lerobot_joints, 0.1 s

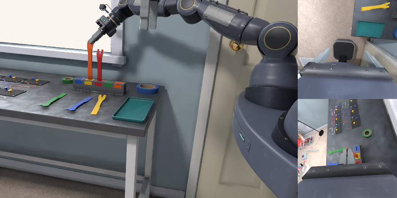R joints 24 64 6 19 12 61 -24, 773 -423 228, 64 29 -71, 0 -93 -38, 3. L joints -42 38 -3 74 -14 82 43, 443 -48 328, 0 0 -100, 0 -100 0, 110. Torso joints 506. Camera 325 588 344, 15 -93 -33, -98 -18 7
{"right_j1.pos": 23.5, "right_j2.pos": 64.4, "right_j3.pos": 6.1, "right_j4.pos": 18.7, "right_j5.pos": 11.8, "right_j6.pos": 60.6, "right_j7.pos": -24.3, "right_grip.pos": 3, "left_j1.pos": -42.0, "left_j2.pos": 37.6, "left_j3.pos": -3.1, "left_j4.pos": 73.5, "left_j5.pos": -13.7, "left_j6.pos": 82.1, "left_j7.pos": 42.8, "left_grip.pos": 100, "t1.pos": 505.7}

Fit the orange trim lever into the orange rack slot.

{"right_j1.pos": 23.0, "right_j2.pos": 58.2, "right_j3.pos": 6.2, "right_j4.pos": 28.5, "right_j5.pos": 11.8, "right_j6.pos": 56.7, "right_j7.pos": -24.0, "right_grip.pos": 0, "left_j1.pos": -42.0, "left_j2.pos": 37.6, "left_j3.pos": -3.1, "left_j4.pos": 73.6, "left_j5.pos": -13.7, "left_j6.pos": 82.0, "left_j7.pos": 42.8, "left_grip.pos": 100, "t1.pos": 505.7}
